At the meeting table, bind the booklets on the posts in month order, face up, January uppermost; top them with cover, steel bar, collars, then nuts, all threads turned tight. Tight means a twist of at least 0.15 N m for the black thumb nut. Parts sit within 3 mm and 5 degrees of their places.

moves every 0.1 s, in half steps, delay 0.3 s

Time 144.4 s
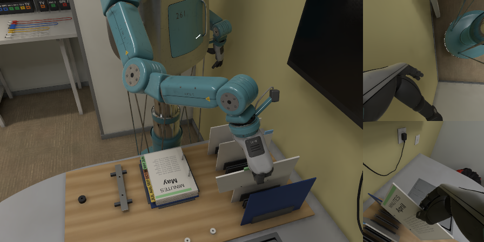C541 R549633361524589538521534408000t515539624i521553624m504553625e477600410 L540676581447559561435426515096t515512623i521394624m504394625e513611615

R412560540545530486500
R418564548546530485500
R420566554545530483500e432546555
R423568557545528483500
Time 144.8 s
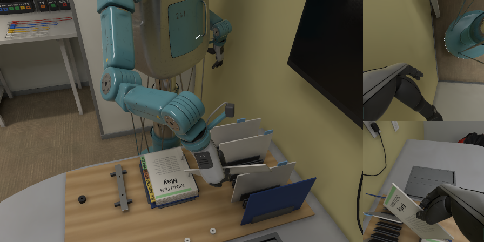C541 R529638365547569555507559419000t515539624i521553624m504553625e460609413 L540676581447559561435426515096t515512623i521394624m504394625e513611615

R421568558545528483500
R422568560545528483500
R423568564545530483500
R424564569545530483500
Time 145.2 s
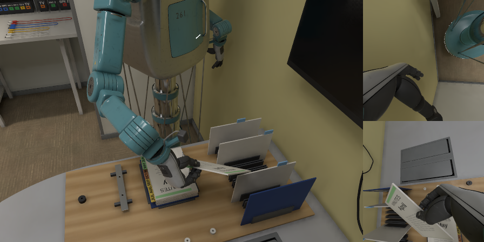C541 R515649374564547561501579439000t515539624i521553624m504553625e446619425 L540676581447559561435426515096t515512623i521394624m504394625e513611615

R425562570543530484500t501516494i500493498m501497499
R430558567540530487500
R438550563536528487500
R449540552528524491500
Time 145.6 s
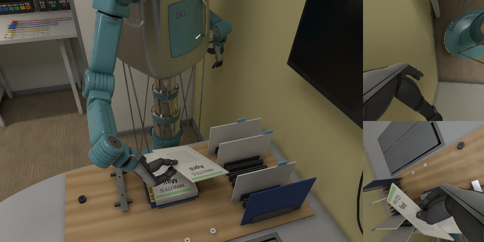C541 R497663389583514553502596471000t515539624i521553624m504553625e436626441 L540676581447559561435426515096t515512623i521394624m504394625e513611614

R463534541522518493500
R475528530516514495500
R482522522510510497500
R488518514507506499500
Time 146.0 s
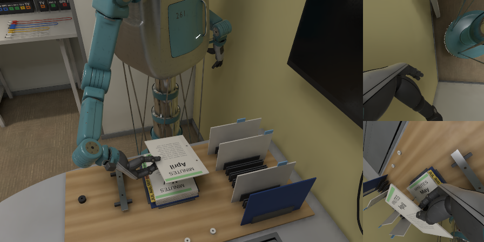C541 R484673401593495536508600495000t515539624i522554625m505554625e431629455 L540676581447559561435426515096t515512623i521394624m504394625e513611614

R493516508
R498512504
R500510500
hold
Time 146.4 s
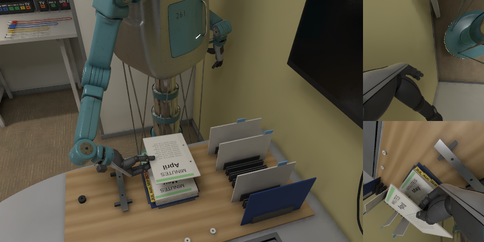C541 R480678406596489528510599504000t515539624i522554625m505554625e430629459 L540676581447559561435426515096t515512623i521394624m504394625e513611614

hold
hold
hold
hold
